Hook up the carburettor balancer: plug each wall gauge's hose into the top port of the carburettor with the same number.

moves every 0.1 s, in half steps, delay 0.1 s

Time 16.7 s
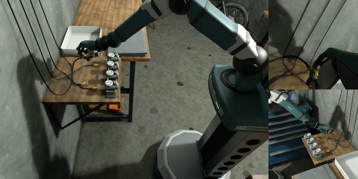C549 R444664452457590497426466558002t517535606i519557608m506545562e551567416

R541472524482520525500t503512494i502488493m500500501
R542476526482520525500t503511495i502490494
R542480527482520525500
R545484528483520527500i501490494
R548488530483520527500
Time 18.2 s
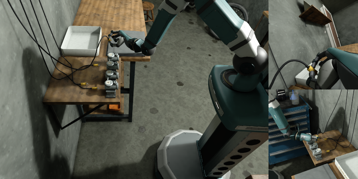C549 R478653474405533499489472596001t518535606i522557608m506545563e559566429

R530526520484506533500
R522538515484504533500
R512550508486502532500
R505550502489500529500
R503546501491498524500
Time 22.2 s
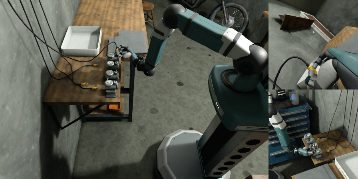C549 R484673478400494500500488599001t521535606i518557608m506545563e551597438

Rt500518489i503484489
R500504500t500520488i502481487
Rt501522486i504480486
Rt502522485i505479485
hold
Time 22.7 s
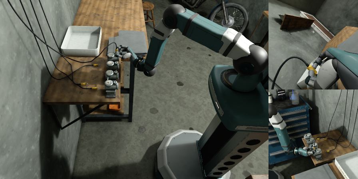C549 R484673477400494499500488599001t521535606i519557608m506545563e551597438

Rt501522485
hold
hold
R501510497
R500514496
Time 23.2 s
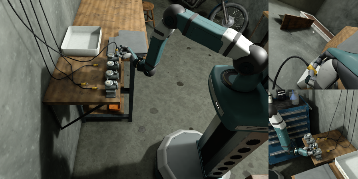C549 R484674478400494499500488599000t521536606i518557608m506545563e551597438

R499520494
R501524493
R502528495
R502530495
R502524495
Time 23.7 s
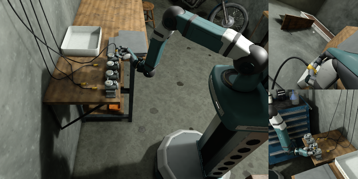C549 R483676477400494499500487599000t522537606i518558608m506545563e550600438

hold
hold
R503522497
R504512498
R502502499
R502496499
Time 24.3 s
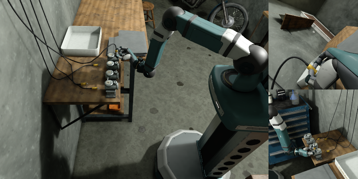C549 R483675477400495499500488599000t522537606i518558608m506545563e551598438

R502492499
hold
R503494501
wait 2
R501496502t500511493i502487493
R501498502t501500500i500499500
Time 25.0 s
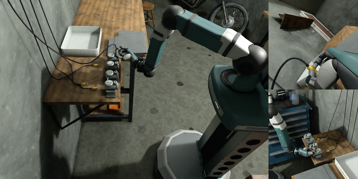C549 R483675477400494499500489599000t520537606i518558608m506545563e551598438

Rt500498500i499502500
R500500500t500497500i498504500
Rt499492499i498509499m500499503
Rt498491500i499509499m500499506
Rt498494500i499505499
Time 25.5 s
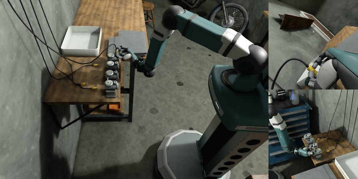C549 R484675477400494499500488599010t520530606i518564608m506545564e551598438

Rt498499501m500500506
R504498498t499499500i500501500m500500505
R519486498501502497500t499499500m500499505
R535470500501504493500i500502500
R538446501503506481500
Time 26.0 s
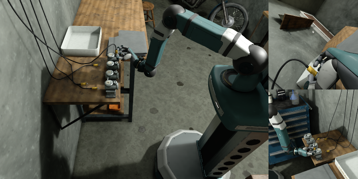C549 R486673477400496500501488599016t517525606i517568608m506544573e552593438

R530428500507506471500t500499500
R516424497508502464500
R500432500507500462500
R477444503506496463500
R455454506506492463500
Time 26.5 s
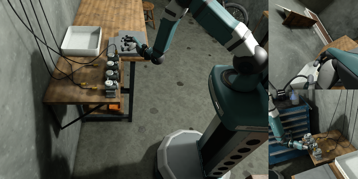C549 R491657478403524504499482598017t517524606i517569608m506543574e562566432

R435464511508490464500
R421472514508488464500
R411482515506486465500
R403488513506484465500
R406498515506484465500
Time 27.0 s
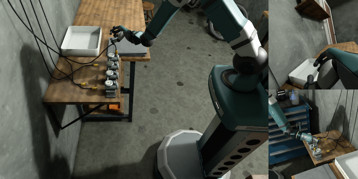C549 R472651480416554497482478596017t517524606i517569608m506543574e563559426

R412512514507484466500
R427526512507484466500
R437540510507484466500
R453556507507482466500
R466570506507482466500
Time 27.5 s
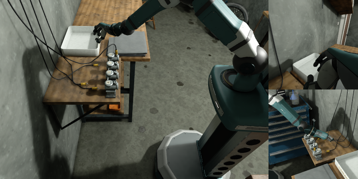C549 R452657482438577490461481590017t517524606i517569608m506543574e556570427

R480584504507482466500
R490592502506482469500
R496586502505484472500
R498572501503486477500
R498554501504490483500
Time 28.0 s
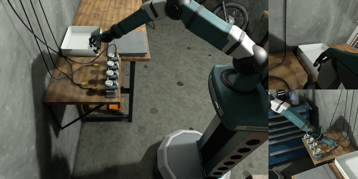C549 R449680483464592487443490582017t517524606i517569608m506543574e549587431

R498540501502492488500
R500520500
hold
R500498500500500500500
hold
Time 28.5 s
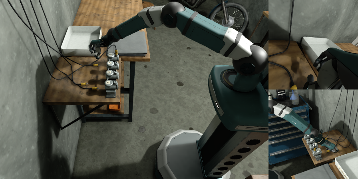C549 R449687483472595486439493579017t517524606i517569608m506543574e548592431

hold
R504506489500498500500
R508510477
R511516465500496500500
R513520460500496500500
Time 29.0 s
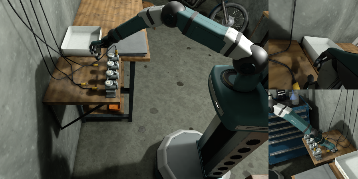C549 R450688480472595486438493578017t517524606i517569608m506543574e548590430

R514522461500496500500
R511522465500496500500
R507528475
R503532486
R501526493
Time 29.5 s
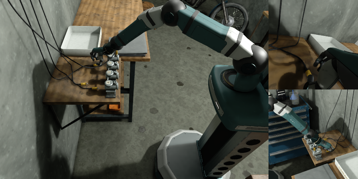C549 R453695472472595485436493576017t517524606i517569608m506543574e546590428

R499516498t500505500i500495500
R500510500
R500508500i500495500
R500504500502498499500i500495500
R500502500503496497500t500502500i501495500
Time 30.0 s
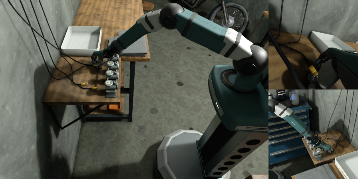C549 R453698471472595485435493576010t517529606i518565608m506543574e546592428

Ri500497500
R501502502501498497500t499499500i500499499
R501502502503496497500t500502498i501496497m500500498
R500502500505494496500t500506497i501493496m500500497
R497502499508488492500m500500497
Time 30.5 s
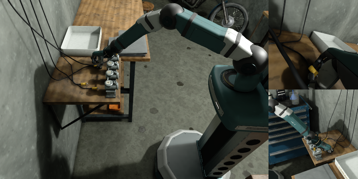C549 R454698471476596486432493573007t518530605i518560607m506543573e546592428

R496500500512482488500t501507498i501494498m500500497
R496500500516476487500t501505499i501495499m500500497
R496500500519476488500t500502500i500497500m500500497
R496500500517476488500t500501500i500498500m500500497
R496502500518476490500m500500497
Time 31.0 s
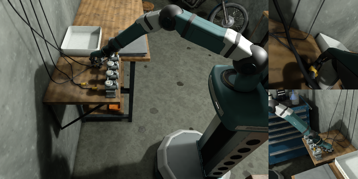C549 R453698471487599496420492559002t518534605i518558607m506543568e545593427

R495502498520474491500m500500497
R497502497520474491500
R497502497521476493500t500502499i501496498m500501498
R497500497519478494500t500501500i501497499
R497500497512486497500i501496498
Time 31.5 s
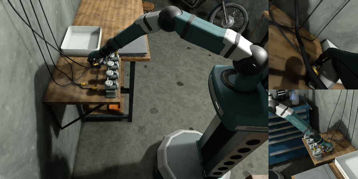C549 R452699472494599511408490538002t518534605i518559607m506544564e545594426

Ri500497499m500501499
hold
R500502500500500500500
hold
R501500502t500502499i501496498m500500501
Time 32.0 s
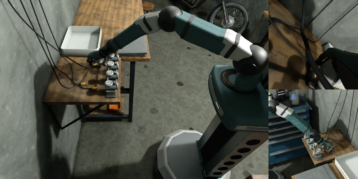C549 R452698472494599515406489533003t518534606i518559607m506545563e544594426

R501488502499502503500t501507497i502491496m500499502
R499470503496506506500t501510495i502488494m500499501
R498436505493514514500t501508496i502491495
R498408505492518521500t501510495i502490495m500501499
R499394503489520524500
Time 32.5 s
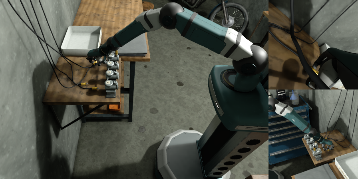C549 R452689472488599512410484540002t518534605i519557607m506544564e547584426

R501396502487522525500m500501499
R503402501486522528500
R509410500486520528500
R517424495486520528500
R525438492484520529500
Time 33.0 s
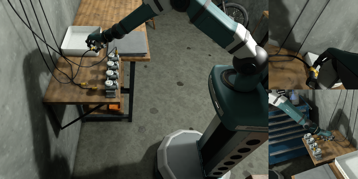C549 R452663472466594505425470559002t518534606i519557607m506545563e555567422

R530452489484518529500t501511495i502488494
R536462487484518529500t501510495i502490494
R539472483483516531500
R542478482483516531500t502511494i502489493
R546486480482514529500t502514493i502486492
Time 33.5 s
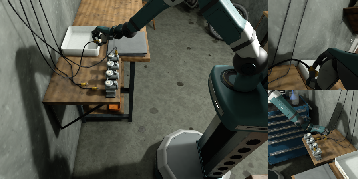C549 R460652468442581499446462575002t518535606i519557608m506545563e562557420

R548494479482514529500t502516491i503484490
R549500477481512532500t503518489i504483488
R547504478481512532500t503520487i504481486
R546506480481510532500t504522486i505479485
R544510481481510532500t503522486
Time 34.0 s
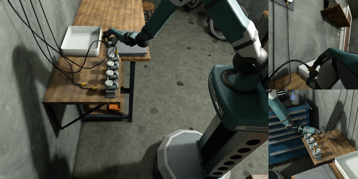C549 R472650463421561495467463587001t518535605i519557608m506545563e564555420

R540514483481508532500
R536518482481506532500
R530520485482506534500
R528526488482504534500
R520534491482502534500t503520488i505481486m500500499
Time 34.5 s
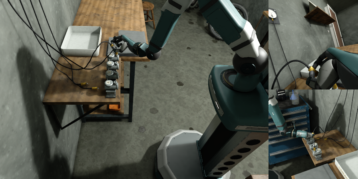C549 R482653459406534493482472594001t518535606i519556608m506545563e558563424

R513540494479502533500t503519488
R506546498479500533500t502516491i503485490m500500498
R502550499482498534500t501512494i502488493
R500546500484498529500t501509495i502490494
R500538500486498523500
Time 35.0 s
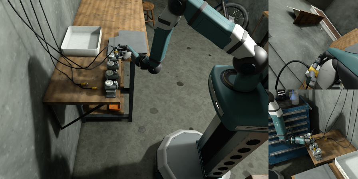C549 R484663457401503490489485598001t518535606i523556608m506545561e549583429

R503526501490498517500t503510495i498490493m500500501
R503518501494498511500
R501508502
R500502500499500503500
R500500500
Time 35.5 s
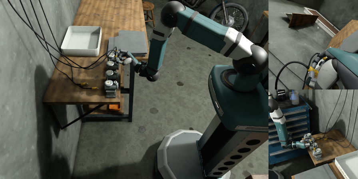C549 R484668457401491489490490599001t518535606i521557608m506545562e547591430

hold
hold
hold
hold
hold
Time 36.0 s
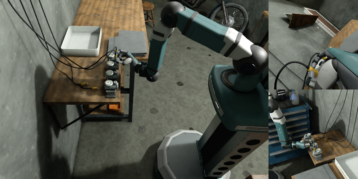C549 R484668458401491489490490599001t518535606i522557608m506545562e547591430

hold
R502506499494500496500
R501512497491500493500
R501514497491498493500
R501514497492500497500
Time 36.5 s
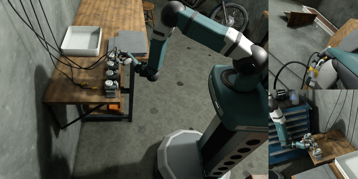C549 R484670457401493489489495599001t518535606i522557608m506545562e547590430

R502514499495500498500
R500514500
R499510503t503510495i499489493
R500510504t503511494i500488492
Rt503514493i501486491
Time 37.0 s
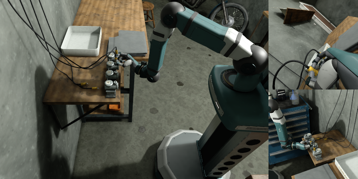C549 R484672457401494489489498599002t519534606i519557608m506545562e547592430

Rt502516491i504485490
Rt501518489i504483488
R499504498t501520488i505481486
R499506498t501522486i505479484
R501510497
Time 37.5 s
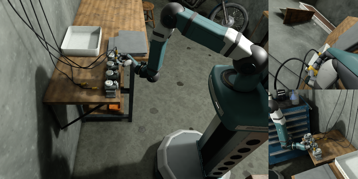C549 R484673458401494489489498599001t521535606i518557608m506545562e547592430

R501514497
R501518497
R503522497
R502522495t499521485
R502524495
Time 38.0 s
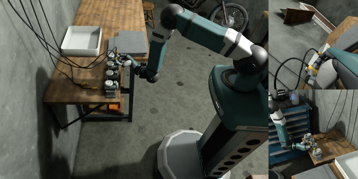C549 R484674458401494489489497599000t523536606i519557608m506545562e547594430

R502528495
R503530497
R503530497
hold
hold
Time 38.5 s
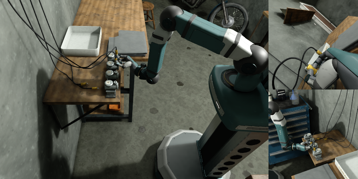C549 R484676457401493488489496599000t523537606i519558608m506545562e546595430

R502512499
R502502499
R501498502
R501494502
hold
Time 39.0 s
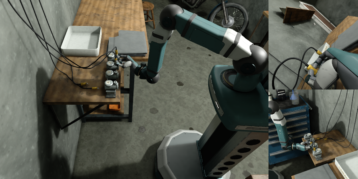C549 R484675457401495489489498599000t522537606i518558608m506545562e547594430

R501496502
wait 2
R501498502t500511493i503488493
R501500502t501500500i500499500
Rt500498500i498502500
Rt500497500i494505500
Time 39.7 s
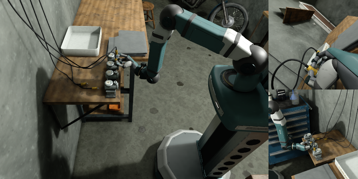C549 R484675457401494489489498599002t522534606i522558609m506545562e547594430

Rt498492500i497509499m500499503
Rt497491500i498509499m500498507
Rt496494500i499505499m500499508
Rt498499500m500499507
R504500498t499499500i500502500m500500505
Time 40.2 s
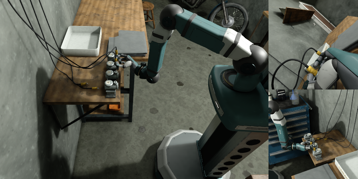C549 R484675458401494489489498599015t518525606i517567608m506544569e547594430

R518488501501502497500m500500504
R534474503501504493500t499499500
R538452503501504482500t499499500
R531436502503504471500
R519432494503500466500
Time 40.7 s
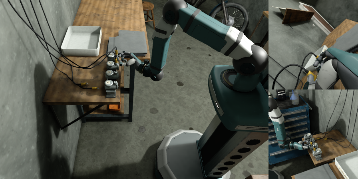C549 R490668458400504492492498600017t517524606i517569608m506544574e552578430

R507438486503496466500
R491450474503492466500
R480458463503488466500
R468466451503484466500
R460472443504480468500
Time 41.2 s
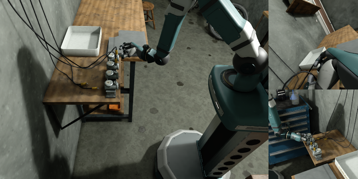C549 R490655452407534486485498599017t517524606i517569608m506544574e564554419

R452478436504478470500
R448482431505476472500
R446488430505476472500
R446492432506476473500
R449500437506476473500
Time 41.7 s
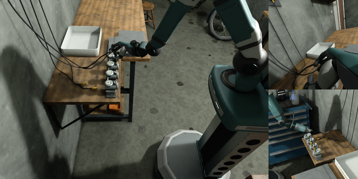C549 R478652435424558471465500594017t517524606i517569608m506544574e568546407

R452510440505476472500
R458520448505478472500
R464530457507478471500
R473544468507480471500
R479556476507482471500
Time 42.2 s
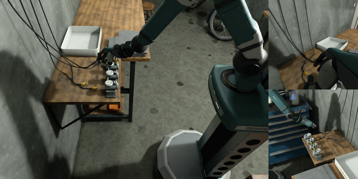C549 R468657421448577462447506585017t517524606i517569608m506544574e564548403

R486570487506482469500
R491578495506482469500
R496574500506484473500
R496562502504488479500
R498546501502490484500
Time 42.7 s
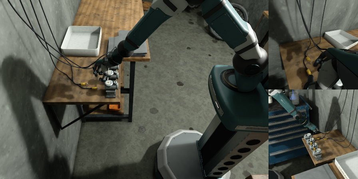C549 R466676418476589461438517576017t517524606i517569608m506544574e553559405

R498534501502492488500
R501518502501496493500
R501506502
hold
hold
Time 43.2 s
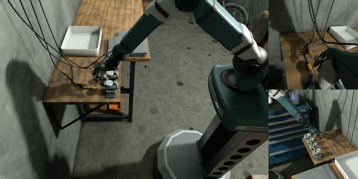C549 R466682418485591461436521574017t517524606i517569608m506544574e551563405

R493508503
R483516507
R475526513
R471532515500502500500
R473534514
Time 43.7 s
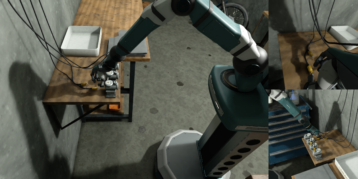C549 R462687421485591461436521574017t517524606i517569608m506544574e547569407

R479532511
R486532508
R493530503
R496524502
R500518500t500505500i500495500
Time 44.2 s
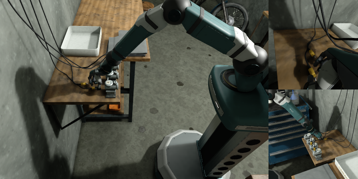C549 R458695422484591461437521574017t517524606i517569608m506544574e543576408

R501510502
R500506500t501504500i501495500
R500504500500498500500t501502500i501495500
R500502500502496499500t501502500i501495500
R500502500501496497500t500502500i499500500
